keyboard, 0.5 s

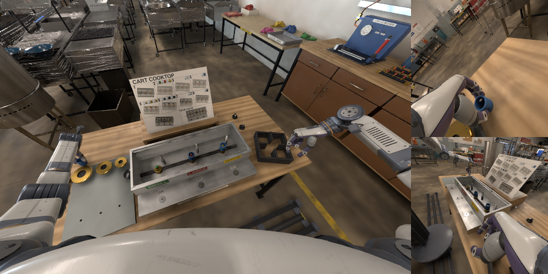R 389 512 317, -23 87 -44, -89 0 46, 17, tips 15 24 124, 15 70 125, 6 43 74, -10 40 66, -21 39 59. L -709 689 370, 0 100 1, 100 0 9, 30, tips 15 -21 124, 24 -66 126, 7 -67 125, -10 -41 65, -22 -39 59. Base. Head 0 52. Camera 1524, 0 79 62, 100 0 0

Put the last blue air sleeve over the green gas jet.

R> x1 L> d24 r45 s2 e4 x16 thumb 0 -1 -1 ring 0 0 -4 little 1 -1 -4
